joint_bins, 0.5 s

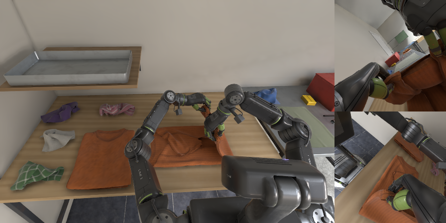R joints 102 21 -68 92 107 -101 -12, 402 -42 175, 0 -38 -93, 0 93 -38, 1, tips 15 44 122, 20 60 125, 4 60 125, -13 55 122, -28 57 109. L joints 84 19 -60 59 127 -60 -56, 593 -34 173, 7 -61 -79, -8 79 -61, 0, tips 16 -46 121, 20 -61 126, 4 -59 125, -12 -53 121, -28 -55 109. Torso joints 237. Base. Camera -120 226 777, 76 -6 -65, -6 -100 1

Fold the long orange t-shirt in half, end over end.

128 129 128 129 128 128 127 0 128 128 128 128 128 128 128 128 128 128 128 128 128 128 128 128 127 128 127 128 128 128 0 128 128 128 128 129 127 128 128 128 128 128 128 128 128 128 128 127 208 129
